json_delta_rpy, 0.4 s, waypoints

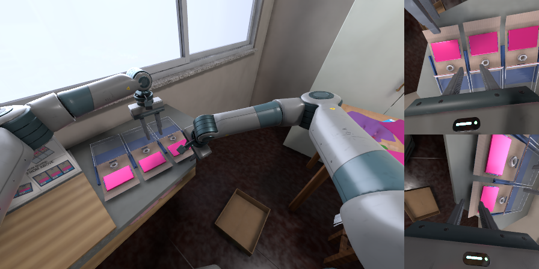R 604 -29 42, 42 21 -88, 79 40 47, 43. L 697 124 104, -1 0 -100, -46 89 0, 49. Base. Head -9 40. Camera 140 -13 557, 75 -12 -65, -16 -99 0

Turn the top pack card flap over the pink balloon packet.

{"right": {"position": {"x": 28.1, "y": 13.7, "z": -13.8}, "rotation": {"roll": -0.3, "pitch": 0.1, "yaw": 0.0}}, "left": {"position": {"x": 47.3, "y": -77.6, "z": -36.5}, "rotation": {"roll": 0.3, "pitch": -0.7, "yaw": -0.4}}, "base": {"forward": -0.2, "left": 0.1, "turn_left": 0.0}}
